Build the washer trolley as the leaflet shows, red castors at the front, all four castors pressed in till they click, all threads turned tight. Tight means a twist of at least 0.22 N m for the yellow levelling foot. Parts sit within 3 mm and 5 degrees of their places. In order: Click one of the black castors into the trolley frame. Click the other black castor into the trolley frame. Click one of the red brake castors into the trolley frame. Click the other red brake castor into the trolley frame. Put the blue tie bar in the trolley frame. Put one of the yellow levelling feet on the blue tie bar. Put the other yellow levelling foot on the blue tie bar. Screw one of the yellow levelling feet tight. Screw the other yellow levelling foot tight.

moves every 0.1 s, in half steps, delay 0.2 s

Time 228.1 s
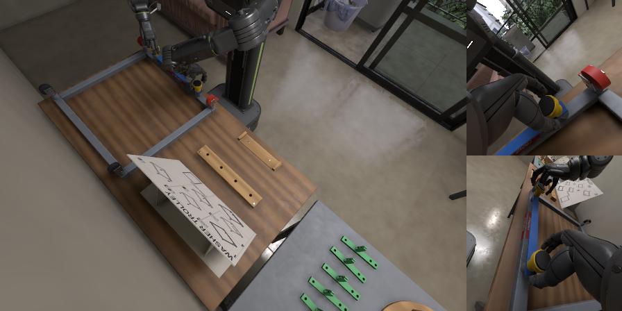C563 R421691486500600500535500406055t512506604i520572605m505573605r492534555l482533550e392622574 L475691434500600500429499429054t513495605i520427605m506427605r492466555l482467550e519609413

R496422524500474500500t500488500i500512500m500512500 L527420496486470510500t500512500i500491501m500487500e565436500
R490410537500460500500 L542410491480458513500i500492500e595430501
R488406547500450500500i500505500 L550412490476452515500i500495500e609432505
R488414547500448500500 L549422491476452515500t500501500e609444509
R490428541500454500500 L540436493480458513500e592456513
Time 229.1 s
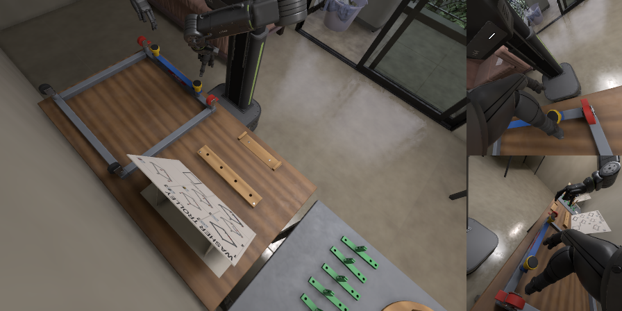C563 R418668496501600500570499428080t512493604i520586605m505585605r492534555l482533550e396618585 L486668431491597478464476410079t513507604i520416606m506414605r492466555l482467550e546591415

hold
hold
hold
hold
hold
hold
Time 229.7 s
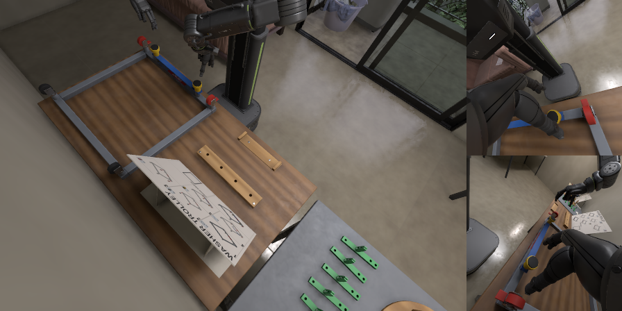C563 R418668496501600500570499428080t512493604i520586605m505585605r492534555l482533550e396618585 L486668431491597478464476410079t513507604i520416606m506414605r492466555l482467550e546591415

hold
hold
hold
hold
hold
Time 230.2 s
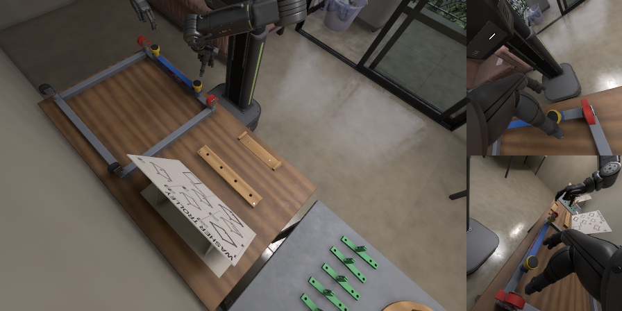C563 R418668496501600500570499428080t512493604i520586605m505585605r492534555l482533550e396618585 L486668431491597478464476410079t513507604i520416606m506414605r492466555l482467550e546591415

done
